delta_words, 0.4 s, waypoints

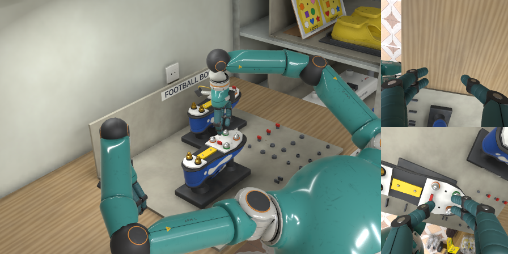R 57 869 1497, 3 100 9, 32 -9 94, 30, tips 0 -27 147, 12 20 147, -12 19 146. L -219 899 1137, 1 100 1, -82 0 58, 62, tips 0 40 145, 12 -39 146, -12 -39 147. Base. Camera 1076, -3 50 86, 100 5 0

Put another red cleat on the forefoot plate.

R right 45 down 11 away 67 cw 24 tipleft 2 close 6t500506498i500500500m500501500 L right 0 open 1t500500500i500500500m500500500 B500500500
